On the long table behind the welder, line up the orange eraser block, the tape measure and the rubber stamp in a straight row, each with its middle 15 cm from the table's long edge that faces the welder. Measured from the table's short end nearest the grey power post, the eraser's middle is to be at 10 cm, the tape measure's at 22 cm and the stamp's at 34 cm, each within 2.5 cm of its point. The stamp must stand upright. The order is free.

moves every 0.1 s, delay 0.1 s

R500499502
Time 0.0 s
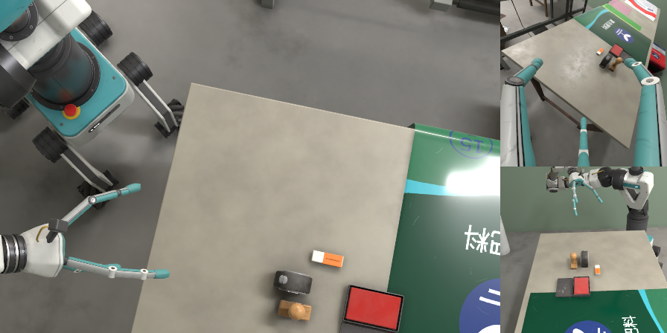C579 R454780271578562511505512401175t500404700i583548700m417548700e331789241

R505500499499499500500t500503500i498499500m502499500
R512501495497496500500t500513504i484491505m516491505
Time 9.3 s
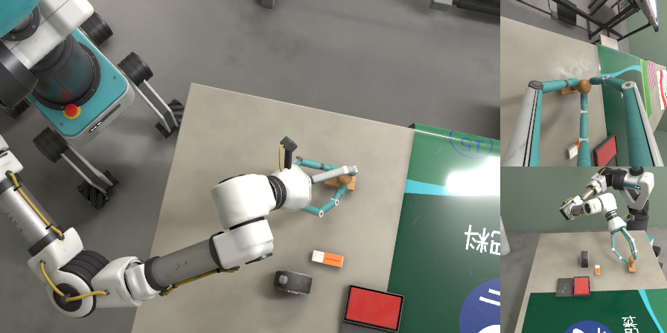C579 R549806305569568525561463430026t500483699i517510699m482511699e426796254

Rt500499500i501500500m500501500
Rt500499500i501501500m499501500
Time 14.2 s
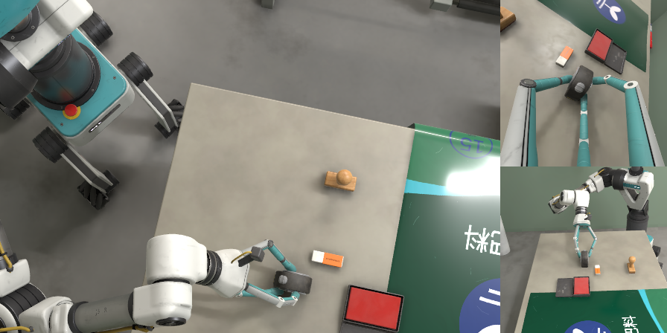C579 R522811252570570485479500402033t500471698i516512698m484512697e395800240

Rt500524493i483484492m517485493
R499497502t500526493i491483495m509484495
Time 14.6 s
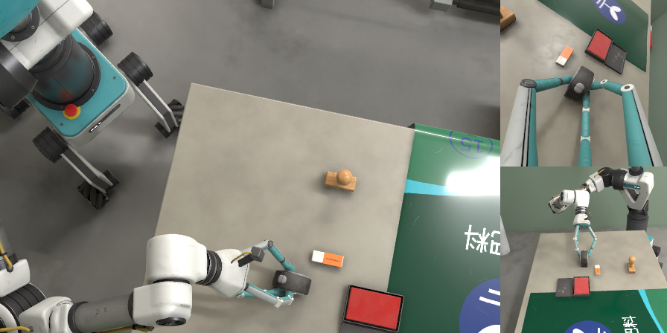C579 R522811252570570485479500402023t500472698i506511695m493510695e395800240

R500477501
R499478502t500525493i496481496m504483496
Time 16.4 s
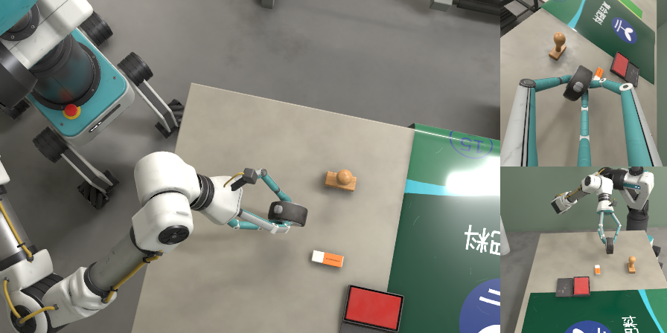C579 R519799286570570488483500401023t500469699i507508696m492508696e410793244

R494513554500498500500
R496521543e516516514
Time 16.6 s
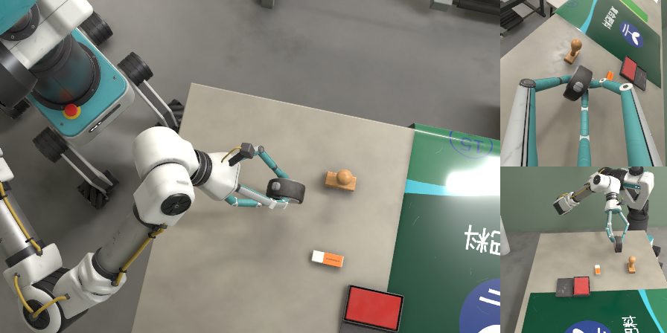C579 R518800297571570489485499401023t500469699i507508696m492508696e415792246

R496524529
R498521519
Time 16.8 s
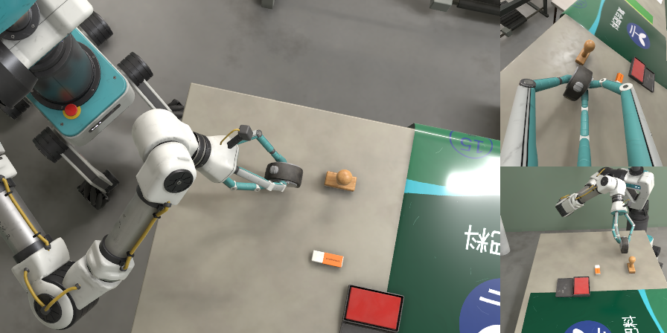C579 R517804304571570489485499401023t500469699i507508696m492508696e419794249

R498516511
R499513506
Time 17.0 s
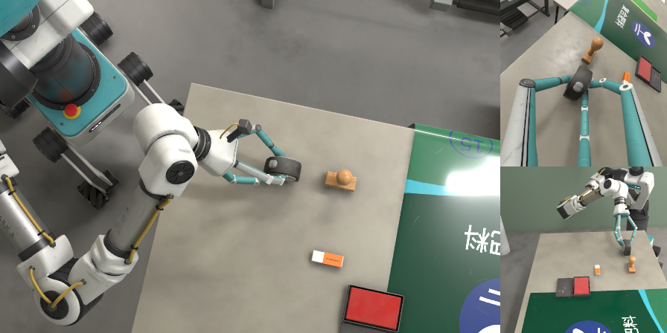C579 R517808307571570489485499401023t500469699i507508696m492508696e420797251

hold
R500503502
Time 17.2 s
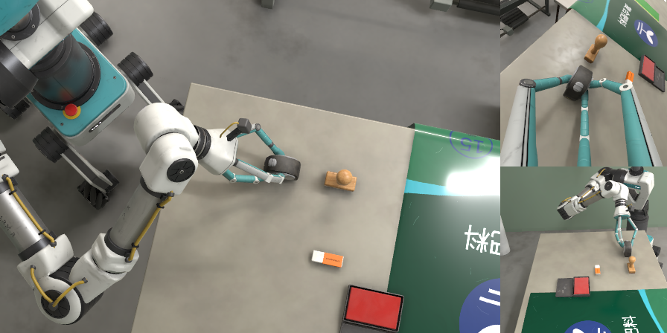C579 R517811308571570489485500401023t500469699i507508696m492508696e420798251

hold
hold
hold
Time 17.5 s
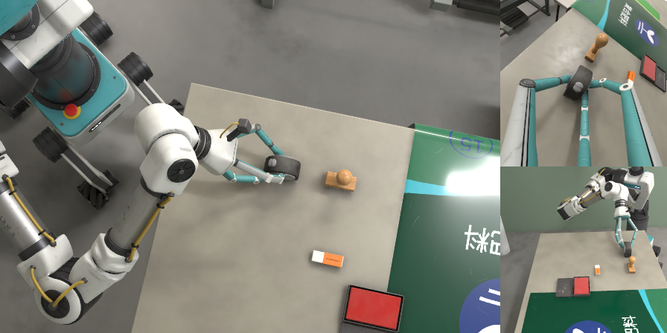C579 R517811308571570489485500401023t500469699i508508696m492508697e420799251

R500500501t500522494i497493498m503493498
R500501501t500507498i500495499m500496499
Rt500499500i501500500m499500500
Rt500498500m498499500
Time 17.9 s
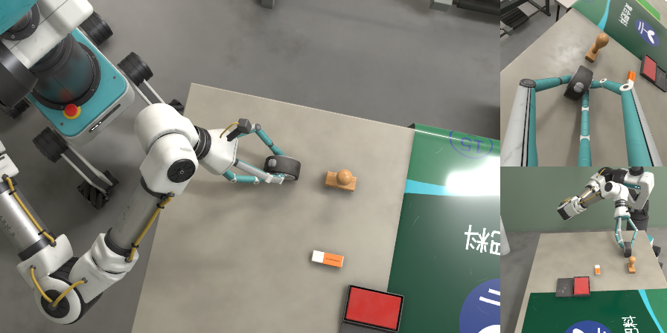C579 R517811308571570489485500401023t500470699i507510696m493509697e420799251

Rt500498500i502500500m497500500
R499499501t500501500i501499500m498499500
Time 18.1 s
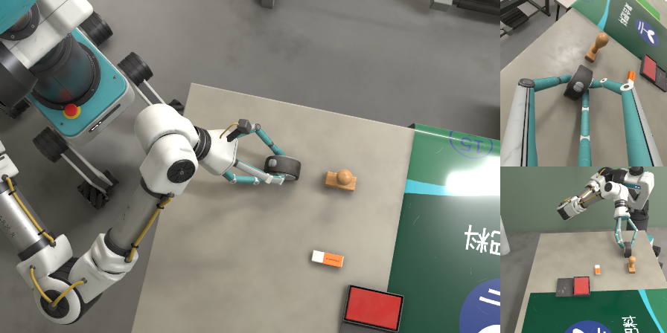C579 R517811308571570489485500401026t500467699i508510697m492509696e419799251

R495493502t500497500i503501500m496501500
R491484502t500497500i508503501m493503501
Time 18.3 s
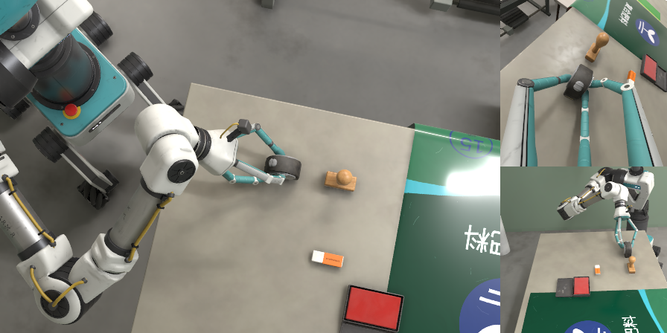C579 R517812308571570489485500401028t500466699i509510697m491509696e419800251

R484471501t500496500m493503501
R482462497499499500500t500502500i509503501m492503501
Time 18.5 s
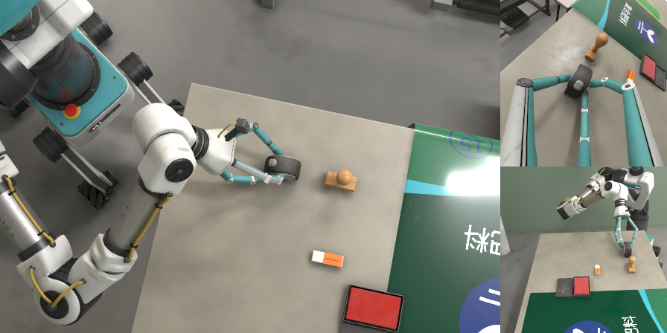C579 R516810308571570489485500401033t500464699i512511697m487510697e419798251

R491464484495496501500t500504501i507502502m492502502
R506473471491493502500t500505501i506502502
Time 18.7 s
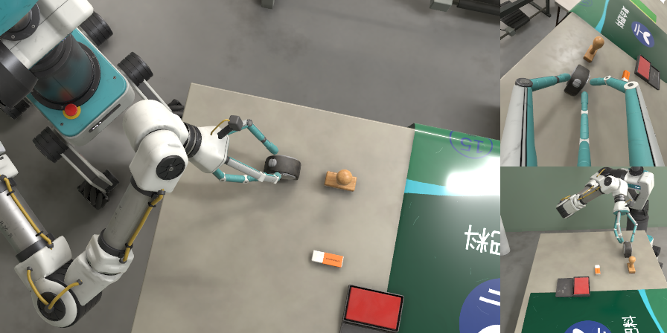C579 R512803308571570489486500401040t500463699i517513698m483512697e420795249

R522485458488491503500t500504500i504501501m496501501
R531494453487489503500t500504500e485494490
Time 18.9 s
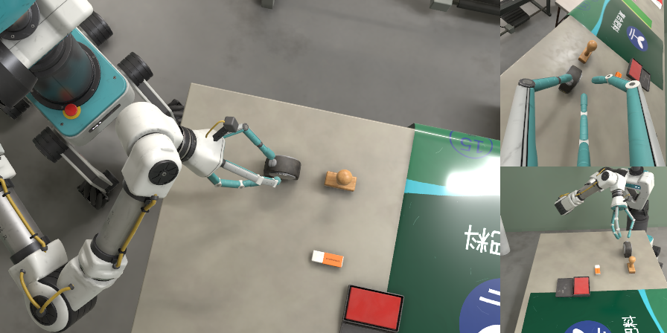C579 R512798303570570489489495401044t500467700i522514699m478513699e418790247

R535501451486488503500t500504499e487498492
R535506452486488503500t500502500e490500494
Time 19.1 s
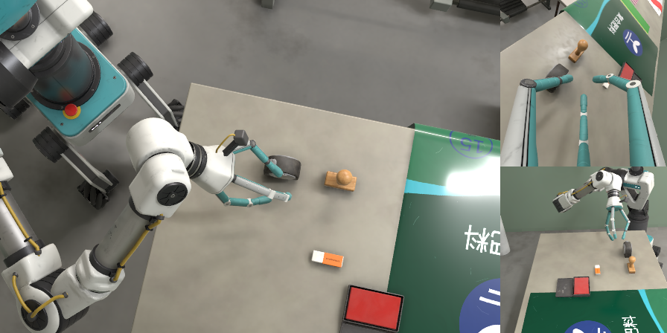C579 R517797295570571488496487401044t500469699i524514699m476514699e415788245

R534511453487489503500t500501500e491502495
R532516456489491502500
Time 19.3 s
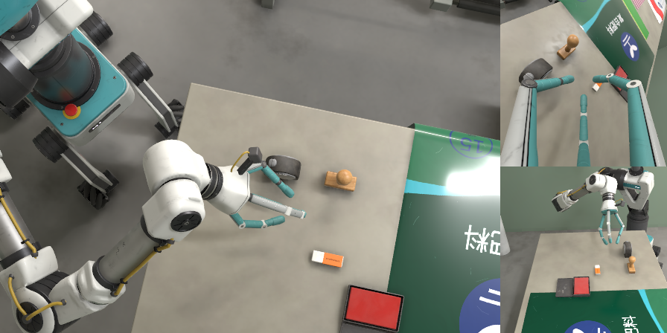C579 R523798286569571487504479402043t500471699i524514699m476514699e414787244

R528521462491493501500
R523522469493495500500
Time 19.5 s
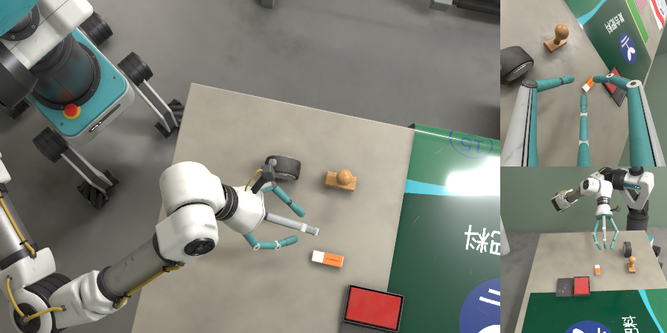C579 R529800277568572486510472405043t500472699i524514699m476514699e413788244

R516518478495496500500
R510513486496497500500
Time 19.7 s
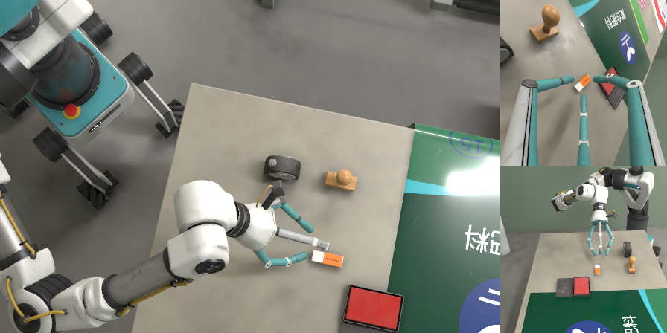C579 R534805271568572486514468406043t500472699i524514699m476514699e412789244

R505507493
hold
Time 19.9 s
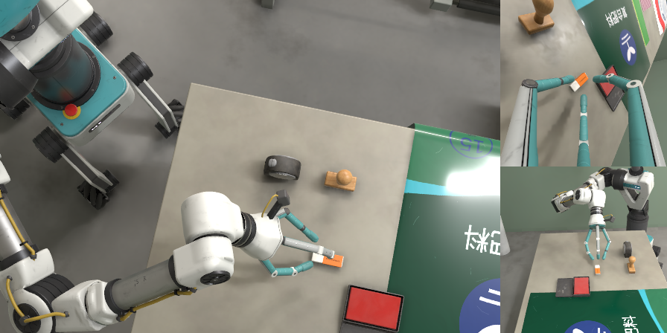C579 R536808267568572485516466407043t500472699i524514699m476514699e412790244

hold
R500499502
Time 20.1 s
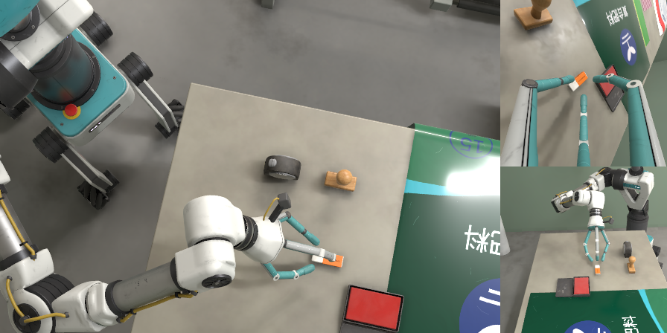C579 R536809266569571485516465408043t500472699i524514699m476514699e411790244

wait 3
R505505500
R511511499
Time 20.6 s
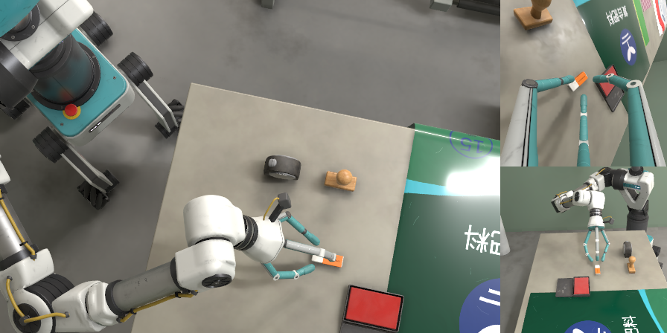C579 R536809267569571485516465408043t500472699i524514699m476514699e411790244

R517517498
R519517498
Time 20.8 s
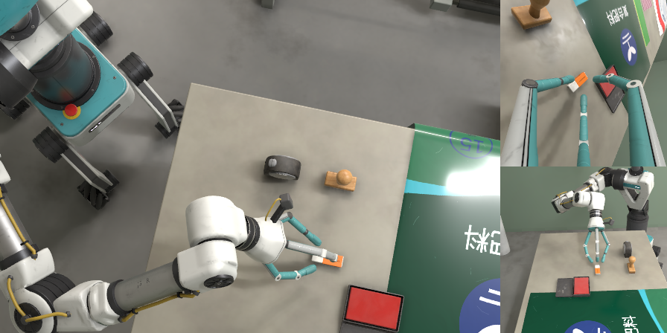C579 R538810266569571485516465408043t500472699i524514699m476514699e412791244

R515516499
R509514500t500503500i498499500m501499500
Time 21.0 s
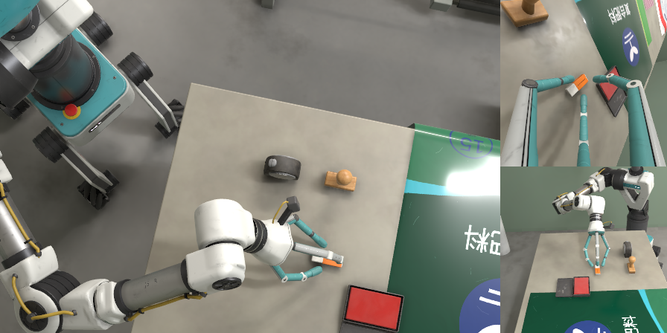C579 R541814265568571485516465408043t500472699i524514699m476514699e414792245

R503509500t500505500i496498500m503498500
R499504501
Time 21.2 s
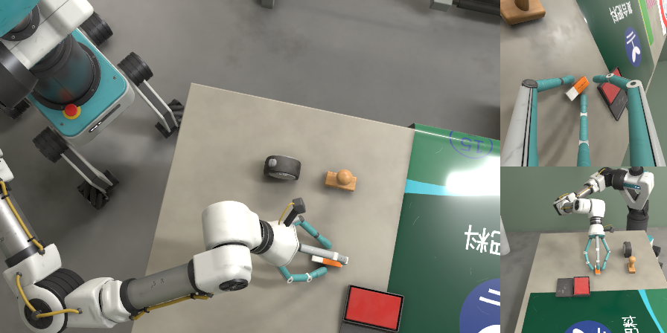C579 R543817265568571485516465408043t500472699i524514699m476514699e415794246

Rt500502499i497498499m504498499
Rt500506499i491495498m509495498
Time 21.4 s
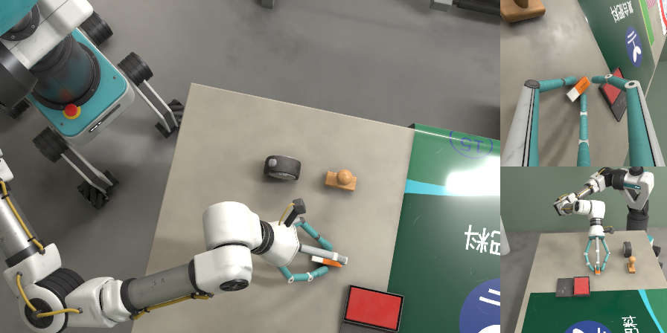C579 R543817265569571485516465408035t500477699i521513699m479513699e414794246

Rt500507498i490494497m510494497
R500500501t500506499m508495498
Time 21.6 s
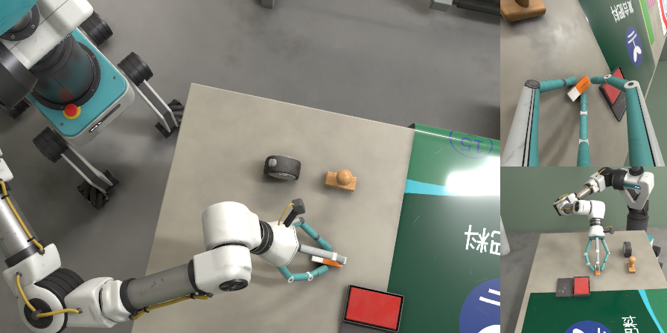C579 R543818265569571485516465408029t500479698i518511698m482511698e414794246

Rt500505499i496497499m505496499
Rt500502500i502501501m500497500
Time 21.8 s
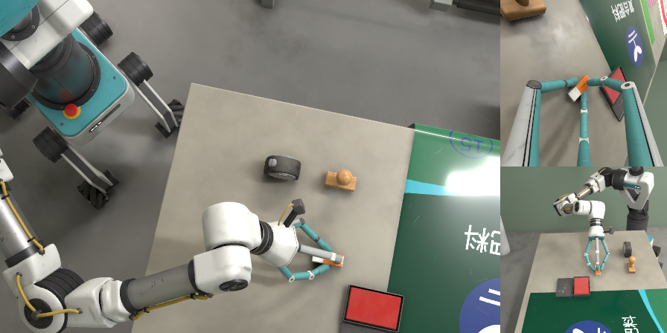C579 R543818265569571485516465408020t500482698i511507696m486510697e414795246

Rt500501501i503502502
R500494501
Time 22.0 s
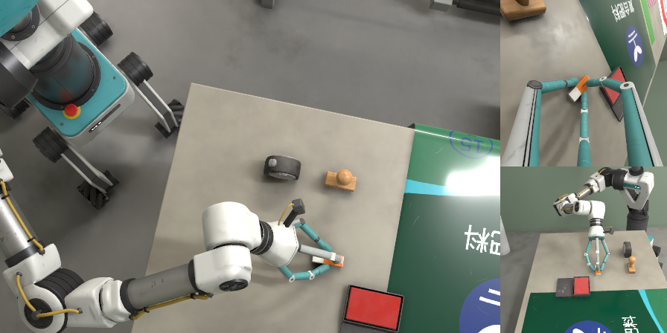C579 R543818265569571485516465408019t500482698i511506696m485510698e414795246

R500487501i500500501m503496500
R500481502t500503499
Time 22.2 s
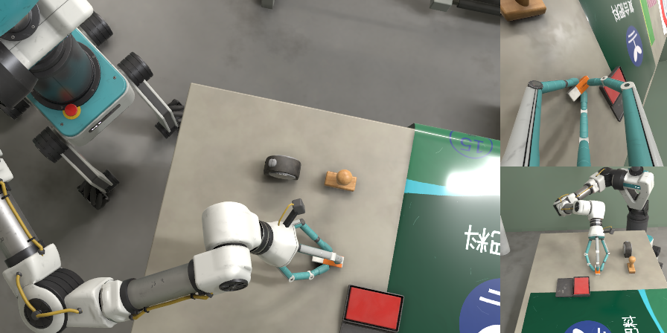C579 R543818265569571485516465408022t500482699i513508698m484510698e414794246

R500478502
R499482502
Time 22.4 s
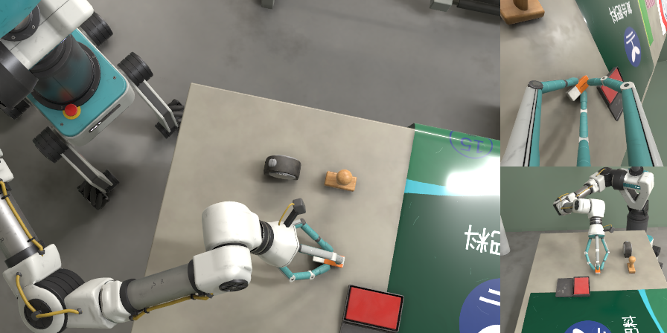C579 R543815265569571485516465408021t500481699i513508698m485509699e415793246

R500489501t500504500i499499500m504496499
hold
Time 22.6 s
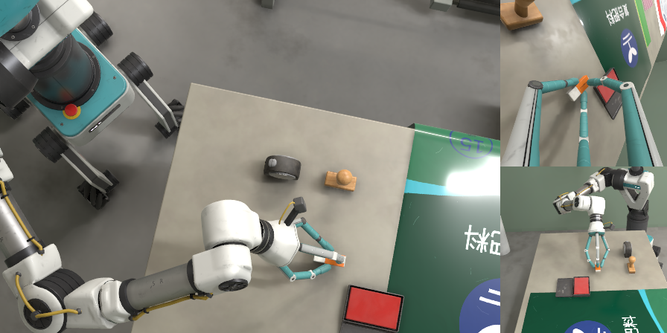C579 R543812265569571485516465408021t500482699i512507698m484510699e415791246

hold
hold
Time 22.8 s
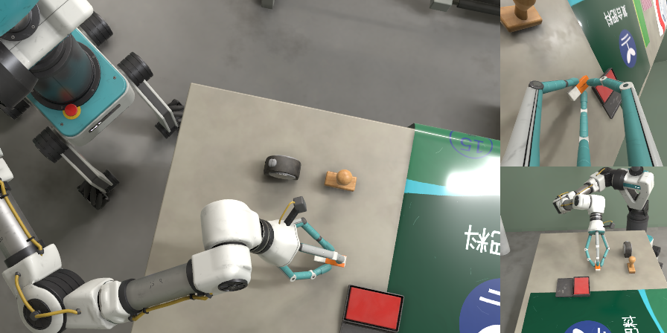C579 R543811265569571485516465408020t500482699i512507698m485510699e416790246

hold
R495493505
R490487510
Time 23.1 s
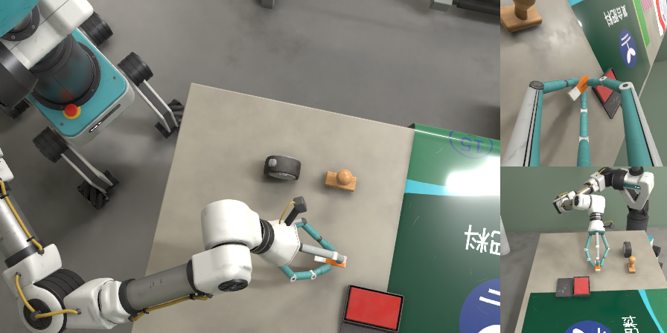C579 R543811265569571485516465408020t500482700i512507698m485510699e416790246

R482476518
R474469525
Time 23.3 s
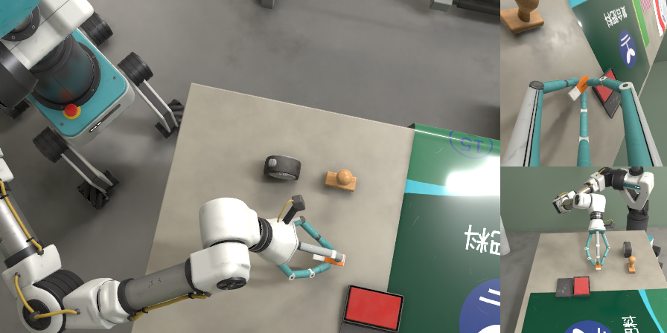C579 R542809266569571485516465408020t500482700i512507698m485510699e415789246

R467465531e497488496
R462466536
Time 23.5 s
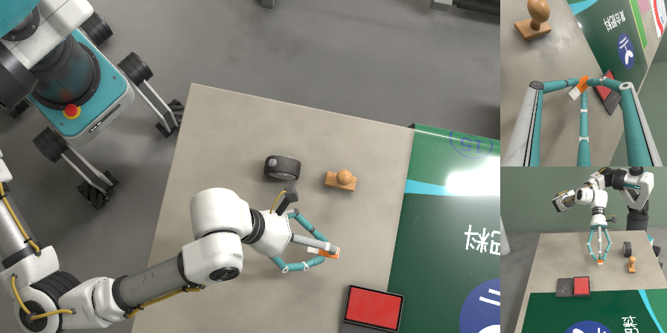C579 R538804270569571485516465408020t500482700i512507698m485510699e415787245

R459472540
R457478542500499501500
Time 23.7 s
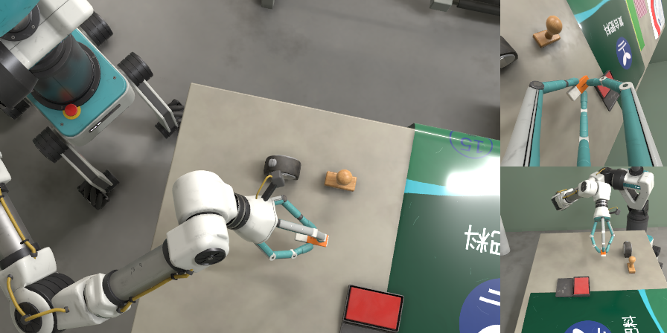C579 R531798276569571485516465408020t500482700i512507698m485510699e414785244

R455485543
R454491543t500505498i498499499m506495497
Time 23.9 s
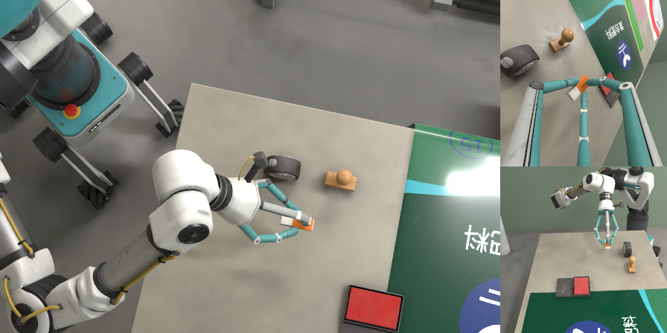C579 R524794284569571485516464408020t500482700i512507698m485510699e413782243

R453495544i497498499m507494497
R453499544500499501500i499499499m505495497e503499502
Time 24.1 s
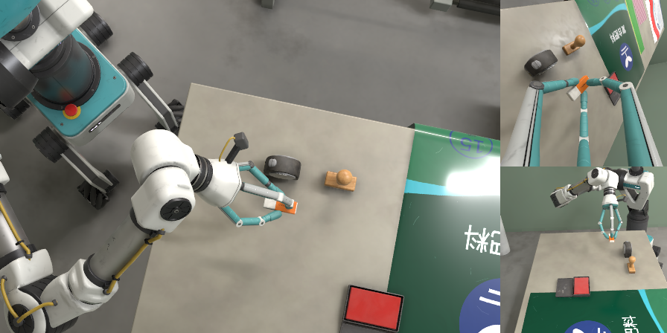C579 R516792291569571485517465408019t500483699i511506698m485510699e413780243

R454505544i499499500m505493498e502494501
R457513542t500506498i498499499e500491498
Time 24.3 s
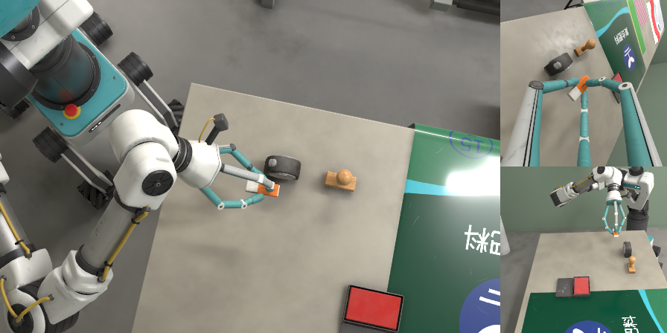C579 R507792299569571485517465408017t500483699i509505697m486510699e414779244

R463527536500499501500t500507498i497499499m507492497e499499499
R470540528i497499499m508491497e495506497
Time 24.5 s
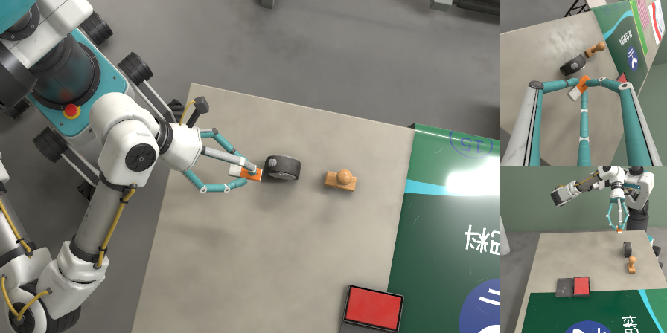C579 R500794307569571486518464408017t500483699i509505697m486510699e415777244

R479546520t500504499i501501501m505493498e492509495
R485543514t500502500i504502502m502494499e491511496
